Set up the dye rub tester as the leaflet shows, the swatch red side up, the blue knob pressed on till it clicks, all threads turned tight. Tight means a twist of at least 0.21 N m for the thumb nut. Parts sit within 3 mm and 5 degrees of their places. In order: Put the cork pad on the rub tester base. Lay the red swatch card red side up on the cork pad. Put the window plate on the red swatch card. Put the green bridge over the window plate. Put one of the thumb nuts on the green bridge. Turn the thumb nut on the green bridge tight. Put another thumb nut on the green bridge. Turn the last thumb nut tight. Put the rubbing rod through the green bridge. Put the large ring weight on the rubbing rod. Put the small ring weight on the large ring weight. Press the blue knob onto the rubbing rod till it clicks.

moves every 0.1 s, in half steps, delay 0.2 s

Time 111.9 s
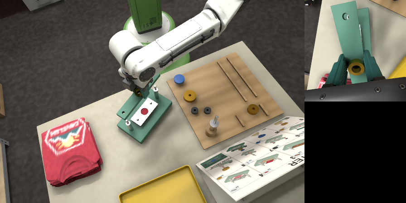C563 R469670344501600500581499441036e541606383

R500518500
hold
R501498502
hold
hold
hold
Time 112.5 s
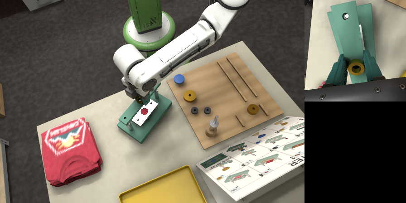C563 R468681344501600500580499440036e539611384

R500500500
R500502500501500502500
R501506502
R501508502
R500510500
R502508499
R500508500
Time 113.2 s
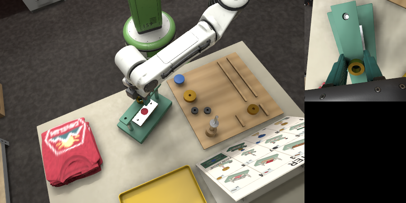C563 R468683344500600500580500440036e539612385

R500508500
R500508500
R500508500
R498510501
R498510501
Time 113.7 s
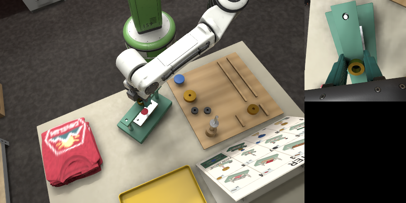C563 R469686344500600500580500440036e539614385

R500508500
R500508500
R500508500
R501506502
hold
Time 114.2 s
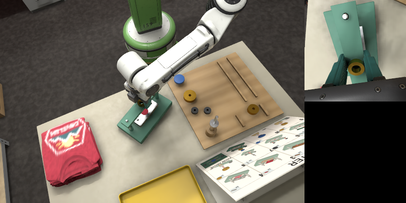C563 R468689344500600500580500440036e538616386

R500498500
hold
R500498500500500500511
R500500500
hold
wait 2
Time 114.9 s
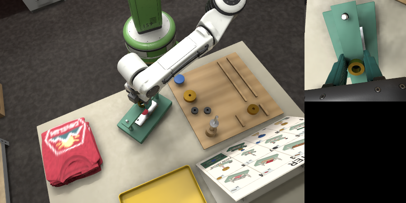C563 R469690344500600500580500440036e538616386

R501484502500498500500
R503462501500494500500
R519450499500486500500e522474502
R546452498500472500500e538474516
R568472500500464500500e548486533
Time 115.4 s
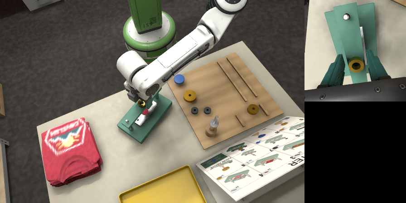C563 R469687344500600500581500441047e539615386

R578498499500462500500
R583518499500462500500
R581528500500464500500
R578534499500464500500
R576540498500464500500e526516542
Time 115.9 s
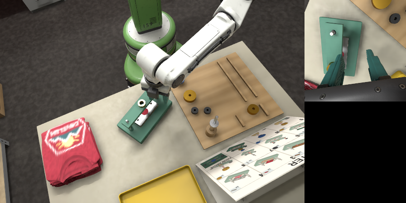C563 R486682344500600500595500469047e551613395

R576542498500462500500
R574544498500462500500
R568548500502464499500
R564550500499466498500
R551546500499474498500
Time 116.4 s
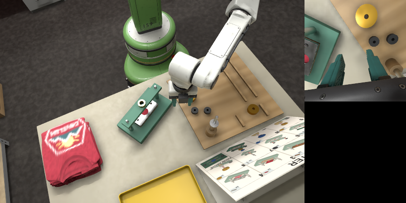C563 R505692344500600500600500500047e558618408

R534536500500488500500e500512513
R519524499e501502504
Re501500502
hold
hold
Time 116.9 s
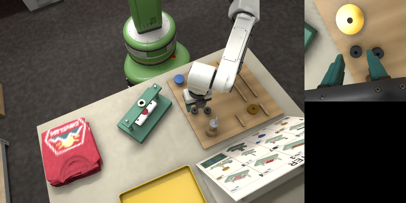C563 R519704344500600500598500522047e558623413

R498498501500500500491
hold
R500500500
hold
hold
R500506500
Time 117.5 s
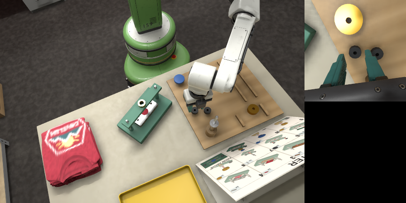C563 R519704344500600500598500522041e558623413

R498520501
R498528501
R498530501
R498526501
R500520500
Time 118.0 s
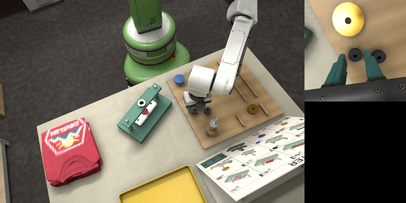C563 R519709344500600500598500522038e557625413

R500510500
hold
R500500500
hold
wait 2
R500498500499500498482
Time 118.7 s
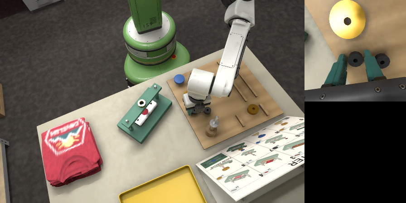C563 R519712344500600500598500522038e555627413

hold
R500500500500500500500
hold
hold
hold
R498494501500498500500
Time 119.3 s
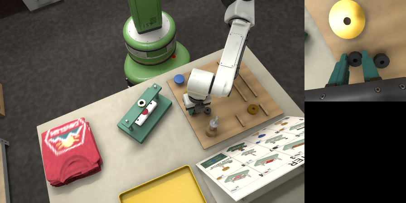C563 R519713343500600500598500522028e555627413

R489476498500494500500
R478460493500488500490
R462454489500478500500e496486478
R447456483500468500500e486490469
R437458480500464500500e478496463
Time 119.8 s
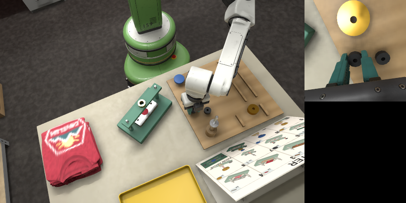C563 R517708343500600500596500527027e556626412

R436460481500462500500e474500463
R436462481500462500500e472500464
R436462481500462500500e467500463
R436464481500462500500e465498462
R435466479500462500500
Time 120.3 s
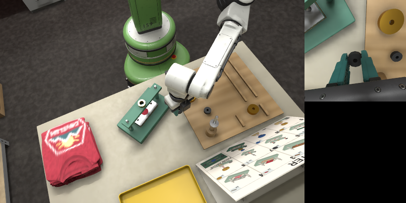C563 R501697338500600500582500557027e550625403

R435466479500462500500
R435466479500462500500
R433468480500462500500
R433470480500462500500e456492461
R433470480498462501500e454488462
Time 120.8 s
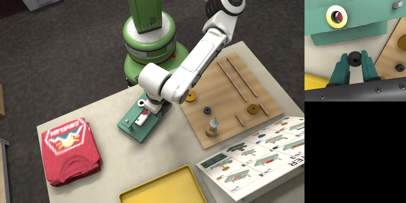C563 R483687332500600500557500582027e539624392

R433470480498464501500
R432474478500466500500
R435482479500470500500
R452496486500482500500
R469510492
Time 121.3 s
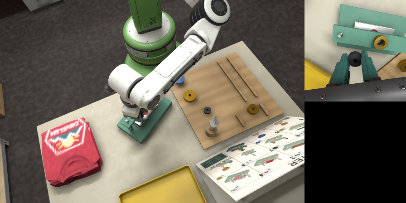C563 R465680326500600500525500597027e526622382

hold
R496502500
hold
hold
hold
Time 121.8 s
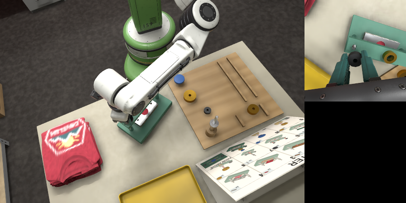C563 R457680324500600500518500598027e519622379

R496500501
R490502502
R488502502
R488502502
R488502502
R491504503
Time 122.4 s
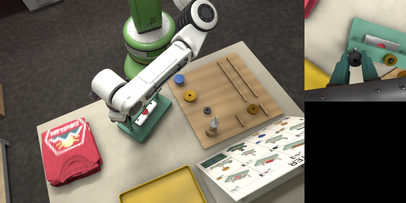C563 R455681324500600500518500598027e518623379

R496508501
R500510500e502498499
R500510500
R500510500
R501510502
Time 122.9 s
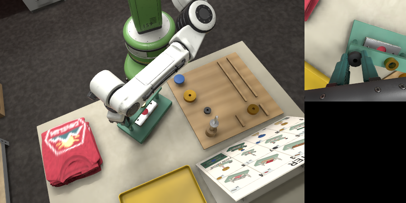C563 R454683325500600500518500598027e516623378

R501510502
R500510500
R500508500
hold
hold
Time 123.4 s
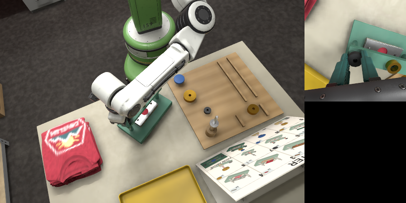C563 R454685325500600500518500598027e516624379

R500500500
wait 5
R500500500500544500500
R500500500500590500500
R500500500500608500500e507476489
R500500500500608500500
R500500500500608500500
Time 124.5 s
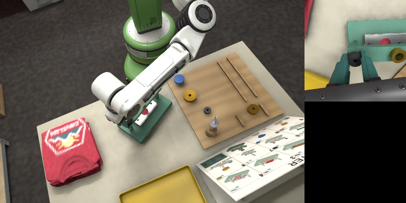C563 R454685325500600500557500582027e517623378

R500500500500610500500e505478492
R500500500498610501500
R500500500500608500500
R500500500500608500500e504480492
R500500500498610501500
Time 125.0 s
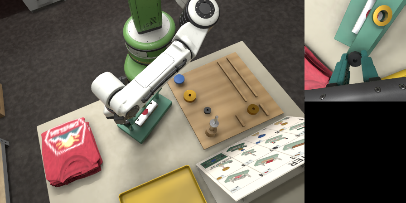C563 R454685325500600500600500494027e518617376

R500500500500610500500
R500500500500608500500e502482493
R500500500500608500500
R500500500500608500500
R500500500501610502500e502484495
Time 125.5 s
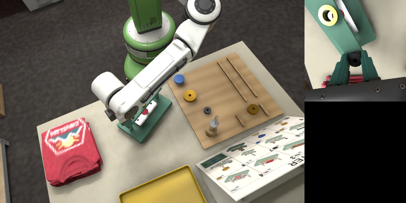C563 R454685325500600500547500412027e519612374

R502500499500610500500
R502500499500608500500
R500500500500608500500e500488496
R500500500500610500500
R502500499500610500500e498486494
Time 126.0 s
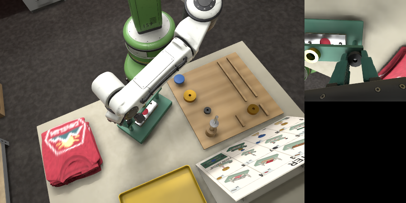C563 R454685325500600500459500409027e519608372

R502500499500608500500
R502500499500608500500
R500500500500610500500e498486494
R500500500500602500500
R500500500500564500500
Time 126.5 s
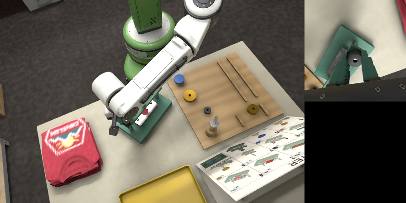C563 R454685325500600500401500488027e519605371

hold
R500500500500504500500
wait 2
R500500500500500500510
R500500500500500500509
hold
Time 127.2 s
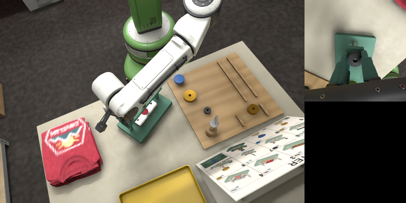C563 R454685325500600500407500536027e518604371

R500500500
R500500500500492500500
R500500500500454500500
R500500500500412500500e501506502
R500498500500392500500
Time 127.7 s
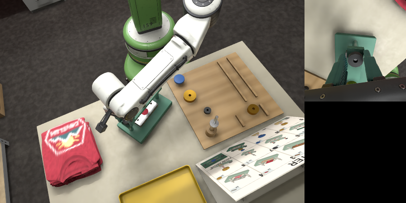C563 R454685325500600500407500536036e518604371

R500498500500390500500
R498500501500390500500e499510503
R498500501500390500500
R500498500500390500500
R503500501502388499500e499510503
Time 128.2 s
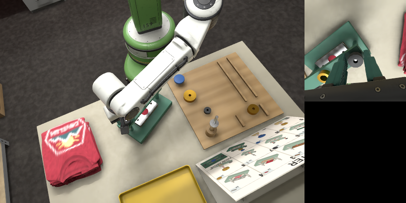C563 R454686325499600500417500444036e519607372

R501500502502388499500
R500500500499390498500
R500500500499390498500e500512504
R500498500500390500500
R500498500500390500500
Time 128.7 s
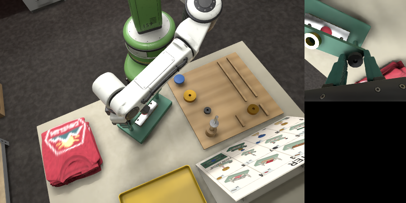C563 R454686325500600500506500400036e519610373

R500500500500388500500e498514505
R500500500500388500500
R500500500500390500500
R500500500500390500500e498516507
R500500500500390500500
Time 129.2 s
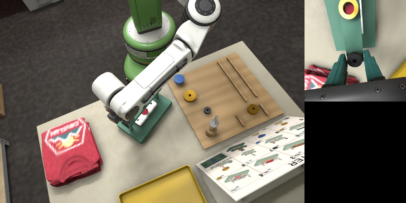C563 R454685324500600500589500455036e519614375

R500498500500390500500
R501500502500388500500e495520508
R500498500500388500500
R500498500500390500500
R498500501500390500500e492520507
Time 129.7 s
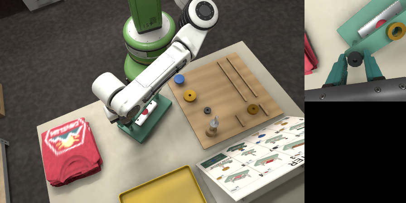C563 R454685324500600500584500554036e518619377

R498500501500390500500
R500500500500390500500
R501500502500396500500e493520509
R501498502500436500500
R500498500500478500500
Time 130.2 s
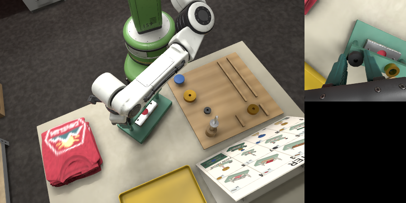C563 R454685324500600500497500600036e515626380

hold
hold
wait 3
R499500503
hold
hold
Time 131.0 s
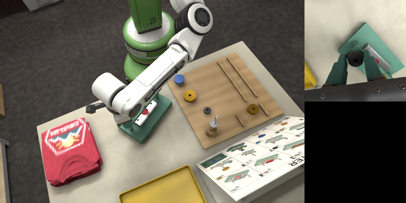C563 R454685325500600500468500595036e515627380

hold
R500500500500500500484
hold
hold
hold
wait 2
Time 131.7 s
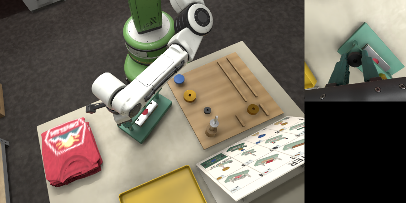C563 R454686325500600500468500595028e515627380

R500498500500524500500
R500498500500568500490
R500498500500598500500e508476488
R500498500500608500500
R500498500500610500500
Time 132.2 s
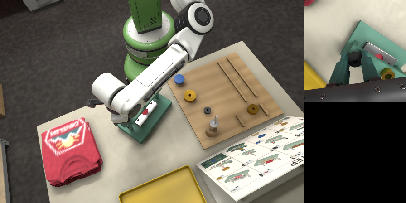C563 R454686325500600500491500600028e515626380

R501498502500610500500e509476490
R501498502500610500500
R501498502500610500500
R500498500500612500500e505478492
R500498500500612500500
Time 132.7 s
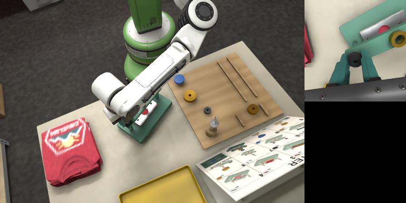C563 R454686325500600500581500559027e517620377

R500498500500610500500e505478492
R500498500500610500500
R501498502500610500500
R501498502500610500500e504480492
R501498502500610500500
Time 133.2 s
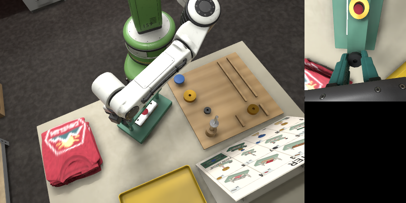C563 R454686325500600500587500451027e518615375

R501498502500610500500
R501498502500610500500e500482494
R501498502500610500500
R501498502500610500500
R501498502500610500500e500486494
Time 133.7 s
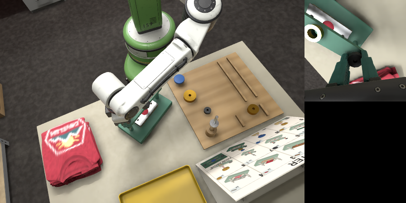C563 R454686325500600500503500400027e519610373

R501498502500612500500
R501498502500612500500
R501498502500610500500e498486494
R501498502500610500500
R501500502500610500500
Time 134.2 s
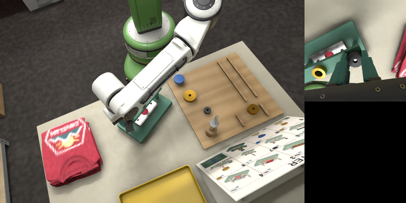C563 R454686325500600500416500446027e519607372

R501500502500610500500e498488494
R501500502500586500500
R501498502500542500500
hold
R501498502500502500500
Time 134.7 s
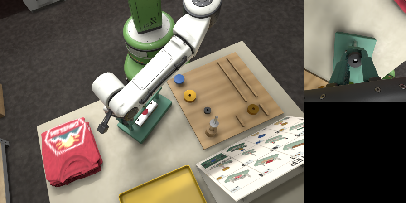C563 R454686325500600500405500532027e518604371

hold
hold
R501498502502498499510
R501498502502498499509
hold
R501498502500500500500
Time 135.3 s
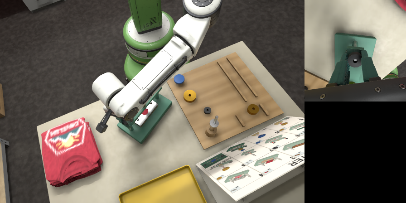C563 R454686325500600500406500534027e518604371

hold
hold
hold
hold
R500500500500474500500
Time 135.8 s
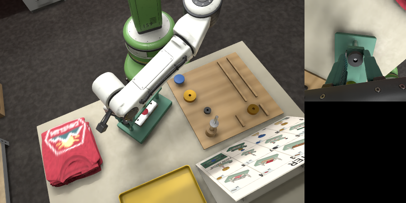C563 R454686325500600500406500534036e518604371

R500500500500430500500
R500500500500400500500e501506502
R498498501500392500500
R498498501500390500500
R500500500500390500500e501510504
